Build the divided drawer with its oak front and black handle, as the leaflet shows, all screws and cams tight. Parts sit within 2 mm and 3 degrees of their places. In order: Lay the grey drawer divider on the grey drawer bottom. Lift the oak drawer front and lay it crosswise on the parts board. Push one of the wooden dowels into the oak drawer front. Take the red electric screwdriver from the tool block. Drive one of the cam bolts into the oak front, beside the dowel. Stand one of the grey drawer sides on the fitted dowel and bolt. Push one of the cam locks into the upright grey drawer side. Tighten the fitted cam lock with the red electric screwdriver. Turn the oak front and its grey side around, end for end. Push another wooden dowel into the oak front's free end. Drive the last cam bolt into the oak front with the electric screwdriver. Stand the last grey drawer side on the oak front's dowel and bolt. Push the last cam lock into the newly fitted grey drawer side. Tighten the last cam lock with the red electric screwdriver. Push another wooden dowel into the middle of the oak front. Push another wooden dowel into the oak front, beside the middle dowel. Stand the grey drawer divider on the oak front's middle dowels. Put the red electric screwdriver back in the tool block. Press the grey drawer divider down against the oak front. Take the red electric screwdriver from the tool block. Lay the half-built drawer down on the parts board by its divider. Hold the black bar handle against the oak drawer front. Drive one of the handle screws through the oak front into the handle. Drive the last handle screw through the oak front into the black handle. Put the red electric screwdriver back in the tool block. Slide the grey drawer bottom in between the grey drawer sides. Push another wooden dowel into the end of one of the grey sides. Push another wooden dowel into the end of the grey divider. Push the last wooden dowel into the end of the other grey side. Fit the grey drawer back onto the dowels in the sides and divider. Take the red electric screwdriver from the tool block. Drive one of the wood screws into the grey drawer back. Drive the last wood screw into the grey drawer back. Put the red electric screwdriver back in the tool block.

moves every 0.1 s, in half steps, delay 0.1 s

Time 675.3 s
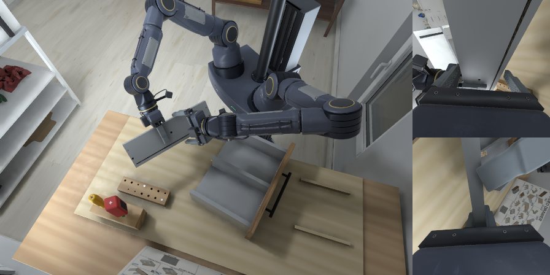C559 R461703362536577447543436436015e459632466 L475697374426558534536577447110e591638344

L544468483507494495460e550502515
L537474485511488494460e542498519
L530480484516482491460e530486524
L525486484520476486460e519474527
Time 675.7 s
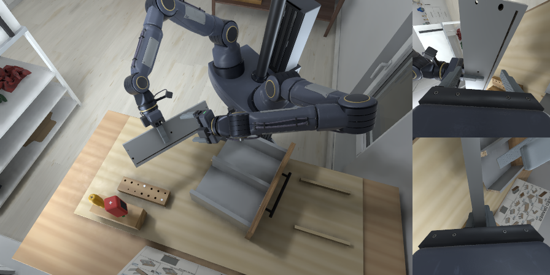C559 R462703362536577447543436436015e459632466 L483691370426559532542578454084e602637347

L520488483522474485460e511472526
L522490485523474486460e507472528
L522492485523474486460
L522492485523474486460
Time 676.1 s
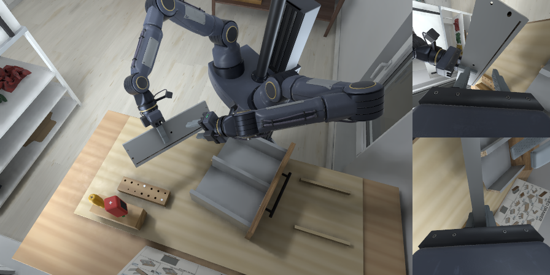C559 R461703362536577447543436436015e459633466 L488689365427562529557578476044e605632353

L523492483523472486463
L524492482525472484500
L523494483523474486500
R503500503501498501500 L524494482523474486500
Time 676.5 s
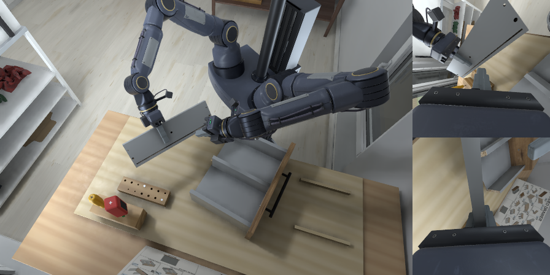C559 R462703362536577447543436436015e459632466 L492688361429566525568573501000e607626360

R520518502509492508500 L524494482523474486500
R538536499515486516500 L526494483525472484500
R552548496518482522500 L526496483523472486500
R555552495521482524500 L527496481523472486500
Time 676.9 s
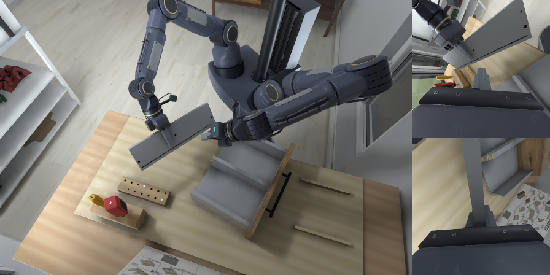C559 R466708362533583455552444435015e461632462 L497687357432569523573563527000e608621366

R552552496523480523500 L527496481523474486500
R551550497523480523500 L526496483523474486500
R551550497521480524500e548516441 L526496483523474486500
R552548496520482523500 L526496483523474486500
